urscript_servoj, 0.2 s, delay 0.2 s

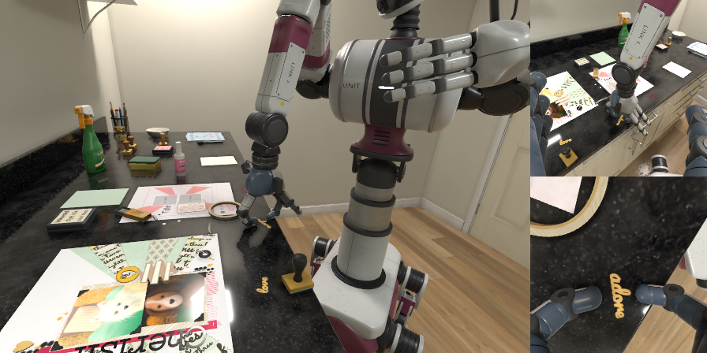R joints 134 -14 1 118 -145 15 -3, 435 -185 0, 0 -1 -100, -94 34 -1, 29, tips 0 -24 128, 23 102 129, 0 22 130, -23 102 129. L joints 148 49 35 121 27 -34 -13, 445 55 343, 7 -95 -29, -100 -7 -1, 126, tips 0 76 145, 23 -74 147, 0 -74 147, -23 -74 147. Torso joints 247. Camera 926 113 341, -80 -48 -36, -53 85 4
servoj([2.3444, -0.2481, 0.0095, 2.0639, -2.5348, 0.2694, -0.0501]) # right
rq_move(197) # right
set_thumb([0.000, -0.024, 0.128]) # right
set_index([0.023, 0.102, 0.129]) # right
set_middle([0.000, 0.022, 0.130]) # right
set_ring([-0.023, 0.102, 0.129]) # right
servoj([2.5798, 0.8570, 0.6179, 2.1074, 0.4749, -0.5968, -0.2352]) # left
rq_move(0) # left
set_thumb([0.000, 0.076, 0.145]) # left
set_index([0.023, -0.074, 0.147]) # left
set_middle([0.000, -0.074, 0.147]) # left
set_ring([-0.023, -0.074, 0.147]) # left
set_torso([0.247])

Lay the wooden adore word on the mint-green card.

servoj([2.3354, -0.2463, 0.0101, 2.0607, -2.5338, 0.2634, -0.0522]) # right
rq_move(217) # right
set_thumb([0.000, -0.018, 0.129]) # right
set_index([0.023, 0.103, 0.129]) # right
set_middle([0.000, 0.019, 0.131]) # right
set_ring([-0.023, 0.103, 0.129]) # right
servoj([2.5788, 0.8555, 0.6189, 2.1052, 0.4755, -0.5979, -0.2347]) # left
